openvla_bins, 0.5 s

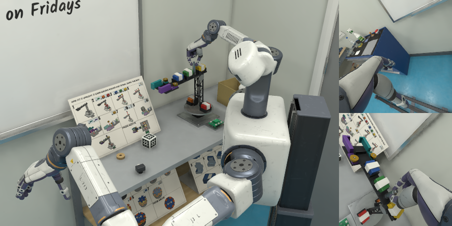R 125 -251 1924, 2 85 53, -95 -16 28, 3, tips 15 35 124, 16 60 125, 7 45 63, -10 43 55, -22 42 51. L -340 222 1053, -1 87 48, 98 10 -16, 96, tips 15 12 123, 21 -106 124, 4 -106 125, -13 -107 122, -28 -104 102. Base. Camera 1039, 1 -87 -48

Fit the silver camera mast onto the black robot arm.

129 129 128 128 128 128 0 128 128 128 128 128 128 128 128 128 128 128 128 128 128 128 128 128 128 128 128 128 255 128 128 128 128 128 128 128 128 128 128 128 128 128 128 128 128 128 128
